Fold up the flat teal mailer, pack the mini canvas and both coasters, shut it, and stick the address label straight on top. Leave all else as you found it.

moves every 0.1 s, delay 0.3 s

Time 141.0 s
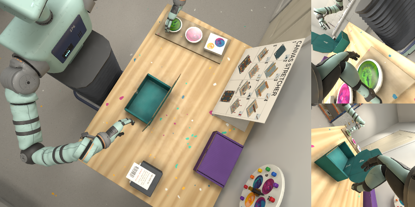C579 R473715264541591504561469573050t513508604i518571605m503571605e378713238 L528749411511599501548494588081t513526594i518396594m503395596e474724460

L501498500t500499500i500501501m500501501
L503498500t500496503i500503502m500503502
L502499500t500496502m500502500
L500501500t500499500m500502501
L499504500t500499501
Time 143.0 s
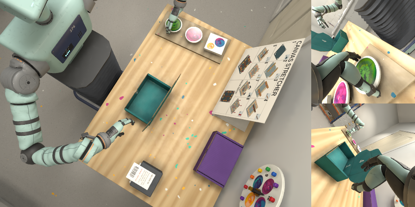C579 R473715264541591504560469574050t513508604i518571605m503571605e378713238 L529753411511599501548494588081t514513602i518400598m503399599e474726458

Lt498485501
Lt498485501
Lt498487501
Lt500489501i500504502m500504501
Lt502490501m500505501
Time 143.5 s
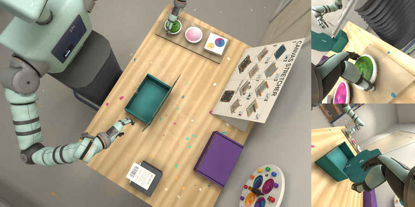C579 R473715264541591504560469574050t513508604i518571605m503571605e378713238 L529753411511599501548494588081t509499605i518397596m503396598e474726458

Lt504491502i500505503
L499495500
L499490500
L499481500
L499472500
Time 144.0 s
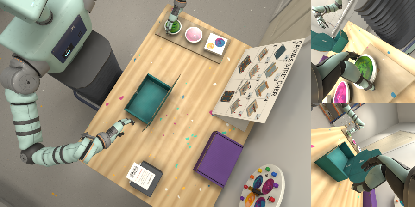C579 R473715264541591504560469574050t513508604i518571605m503571605e378713238 L529753411511599501548494588081t509499606i518397596m503396597e474726458

L499469500e509482507
L499471500e509484505
L499481500
hold
hold
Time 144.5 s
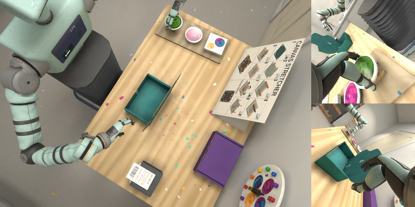C579 R473715264541591504560469574050t513508604i518571605m503571605e378713238 L529741411511599501547494588081t511499606i518397596m503396597e477719462

hold
L493493484500498501500
L487488466500497501500
L484486458500496500500e511504487
L483488455500496500500e512507483
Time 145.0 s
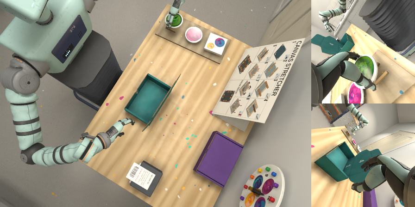C579 R473715264541591504560469574050t513508604i518571605m503571605e378713238 L529738410510599501547494588081t511499606i518397596m503396597e478716463

L482492451499496500500e514508479
L481495448499495500500e516509475
L480496446499495500500e517510471
L480497445499495500500e517510467
L480497445499495500500e517509463
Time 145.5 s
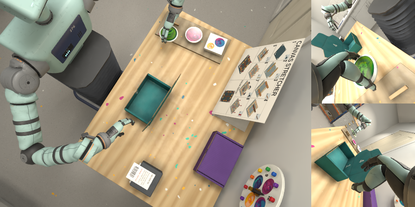C579 R473715264541591504560469574050t513508604i518571605m503571605e378713238 L520733385510599503540493591081t511499606i518397596m503396597e484718456

L480497446499495500500e516509460
L480498447499495500500e514508458
L480499447499495500500e512507455
L481499448499495500500e509507454
L482501449499495500500e505507453
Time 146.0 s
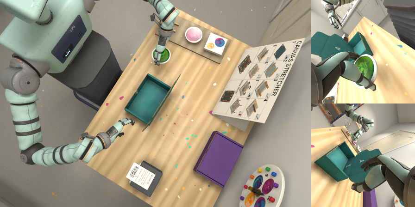C579 R473715264541591504560469574050t513508604i518571605m503571605e378713238 L510732356510599504531493595081t511499606i518397596m503396597e494722437

L483502449499495500500e502506453
L483502450499495500500e499504453
L483502450499495500500e496503453
L484503452499495500500e492503455
L487512463499496499500
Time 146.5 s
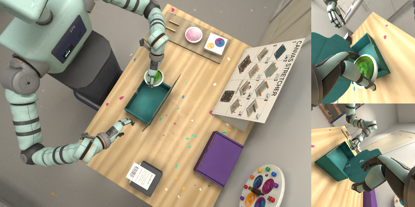C579 R473715264541591504560469574050t513508604i518571605m503571605e378713238 L501734328509599505522493597081t511499606i518397596m503396597e499725413

L491522476499497499500
L495530489
L498532497
L499531501
L499527502
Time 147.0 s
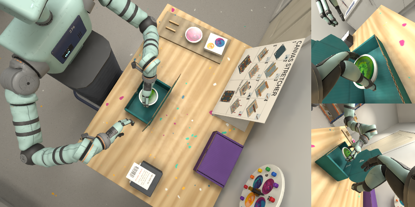C579 R473715263541591505560469574050t513508604i518571605m503571605e378713238 L494741308509599506514493599081t511499606i518397596m503396597e494728393

L499520501
L499513501e491509501
L499506502
hold
L500499501
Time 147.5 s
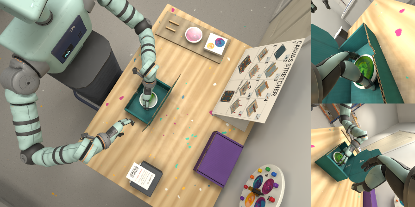C579 R473715264541591504560469574050t513508604i518571605m503571605e378713238 L494756307509599505515493599081t511499606i518397596m503396597e488735396

hold
Lt499492501i500503502m500503501
Lt500497501i500501501m500501501
L500498501t500501500i500500499m500499500
Lt500501500i500499499m500499499
Lt500502500i500498498m500498498
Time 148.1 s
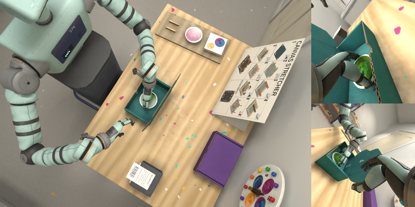C579 R473715264541591504560469574050t513508604i518571605m503571605e378713238 L494758307509599505515493599081t511499606i518396596m503396597e486737396

Lt500502499i500497497m500497497
Lt500508497i500495496m500495495
Lt501520491i500494494m500495495
Lt501523489i499497497
Li499501500m500499498
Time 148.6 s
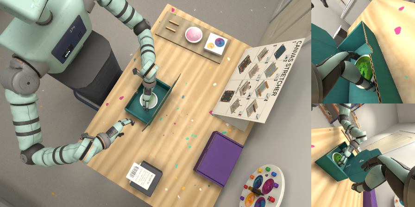C579 R473715264541591505560469574050t513508604i518571605m503571605e378713238 L494757307509599505515493599081t511501605i518394594m503393595e486737396

Li500504503m500502501
L499498501i500505504m500503503
L499494501m500504504
L499478501t501501500m500504504
L500462501i500501501
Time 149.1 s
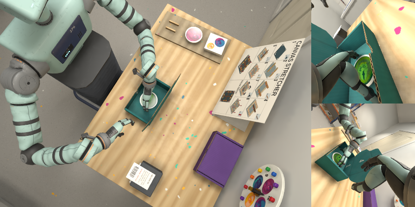C579 R473715264541591504560469574050t513508604i518571605m503571605e378713238 L494757307509599505515494599081t512525595i518392592m503390591e486737396

L501455502
L503455506500501500500
L514466523500503500500e517484512
L526479541500505500500e514491531
L533488551500506501500e511494542
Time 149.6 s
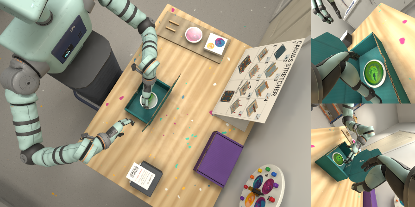C579 R473715264541591505560469574050t513508604i518571605m503571605e378713238 L495742307510599505515494599081t513526594i518395594m503395596e492730393

L535492555500506501500e507494545
L535495556500506500500e503494545
L536497555500506500500e501493542
L536499554500506500500e498493538
L537501554501506500500e497492534
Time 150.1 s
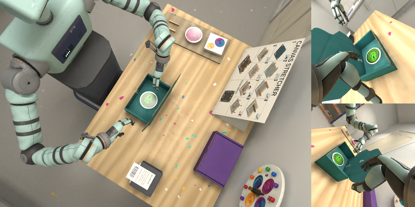C579 R473715264541591504560469574050t513508604i518571605m503571605e378713238 L510733331510599503524494597081t513526594i518395594m503395596e499724410

L537503554501506499500e497492529
L537504554500506499500e497492526
L537504554500505500500e498490522
L537504554501505500500e500487517
L537505554501506499500e502486512
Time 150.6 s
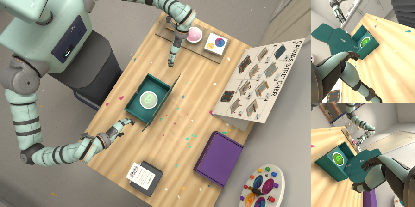C579 R473715264541591505560469574050t513508604i518571605m503571605e378713238 L530733360510599502535494593081t513526594i518395594m503395596e498721430

L536506552501506499500e504486507
L530513544501504499500e504492501
L522522534501503499500e502501496
L512530520
L503532507501501500500
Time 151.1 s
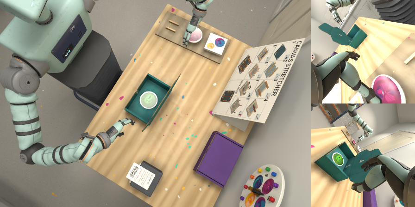C579 R473715264541591504560469574050t513508604i518571605m503571605e378713238 L550736388510599501545495589081t513526594i518395594m503395596e498714439

L499520502
L498506501
hold
L499499500
hold
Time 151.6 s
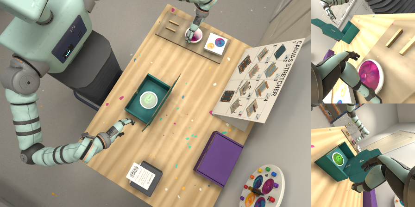C579 R473715264541591504560469574050t513508604i518571605m503571605e378713238 L555749395510600501548494588081t513526594i518395594m503395596e497717437

Lt500498501i500503502m500504502
L501498500t500496502i500505503m500505503
L503499501500500499500t500496502i500504503
L502500501t500499501i500500501m500501500
L500502501t500496502i500503501m500502500
L499504500t500499501i500501501m500500501
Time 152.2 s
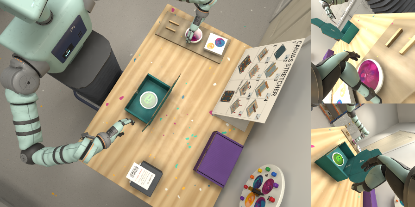C579 R473715264541591504560469574050t513508604i518571605m503571605e378713238 L556749395510599501548494588081t513524595i518398596m503398598e498717437

L498505500t500498501i500505502m500502501
L498505501t500501500i500499500m500500501
L499505501
Li500498499m500499500
L499500500
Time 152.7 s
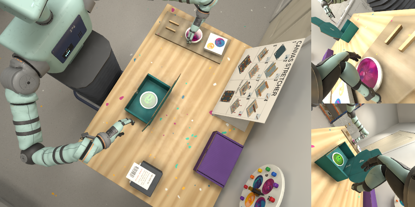C579 R473715264541591504560469574050t513508604i518571605m503571605e378713238 L556751395511599501548494588081t513520598i518401598m503400599e497718436

hold
hold
hold
hold
L499498500t502499502
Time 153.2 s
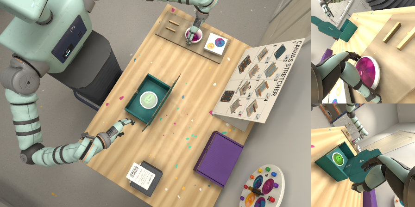C579 R473715264541591504560469574050t513508604i518571605m503571605e378713238 L556754395511599501548494588081t513521598i518400598m503400599e497719435

Lt503492505
Lt500490505
Lt496486504
Lt495479505
Lt495479504
Lt498483503
Lt498485502
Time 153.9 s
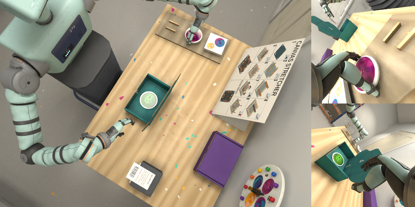C579 R473715264541591504560469574050t513508604i518571605m503571605e378713238 L556753395511599501548494588081t512510603i518400598m503400599e497719435

hold
Lt500489501m500504501
Lt501490501i500504502
Lt502490501i500505503m500505502
Lt503491501
hold
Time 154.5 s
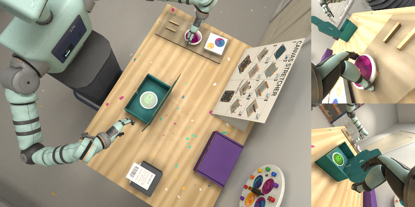C579 R473715264541591504560469574050t513508604i518571605m503571605e378713238 L556753395511599501548493588081t508499606i518396596m503396598e497719435

L499496500
L499493500
L499486500
L499476501
L498469501
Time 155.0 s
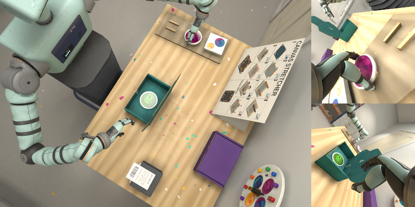C579 R473715264541591504560469574050t513508604i518571605m503571605e378713238 L556753395511599501548494588081t511499606i518397596m503397598e497719435

L498468500
L499475500
L499488500
hold
hold
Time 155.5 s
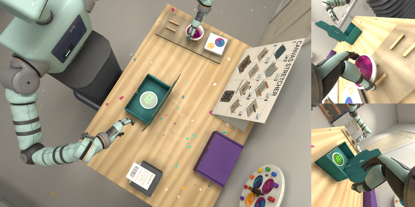C579 R473715264541591504560469574050t513508604i518571605m503571605e378713238 L556740395511599501547493588081t511499606i518397596m503397598e499713439

hold
L489492487500498500500e498506498
L478487472500497500500
L474486466500496500500
L472488463500496500500
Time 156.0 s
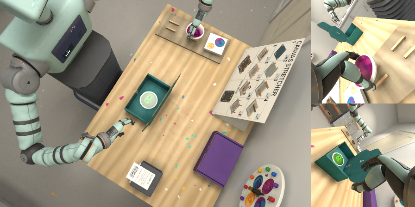C579 R473715264541591504560469574050t513508604i518571605m503571605e378713238 L556738394511599501547494588081t511499606i518397596m503397598e500711439

L469492459499496501500
L468495457499495501500e499513486
L467497456499495500500e499514482
L466497455499495500500e500512481
L466497456500495501500e502510478
